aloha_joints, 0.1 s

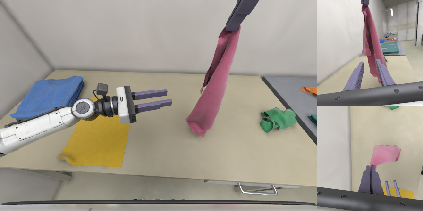R joints 134 38 -91 97 -75 100 160, 472 -176 1282, 43 -4 -90, -89 16 -43, 3. L joints 45 52 -65 119 123 -14 -63, 440 -26 1062, 29 -95 -9, -96 -29 0, 40. Torso joints 402. Base. Head 0 50. Camera 147 0 1367, 64 0 -77, 0 -100 0
[0.788, 0.900, -1.142, 2.069, 2.151, -0.247, -1.091, 0.31, 2.332, 0.657, -1.588, 1.702, -1.316, 1.749, 2.796, 0.02, 0.402, 0.000, 0.000, 0.000, 0.001, 0.874]

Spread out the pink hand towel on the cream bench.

[0.788, 0.900, -1.142, 2.068, 2.150, -0.247, -1.091, 0.31, 2.332, 0.657, -1.588, 1.702, -1.316, 1.749, 2.796, 0.04, 0.402, 0.000, 0.000, -0.001, 0.001, 0.873]
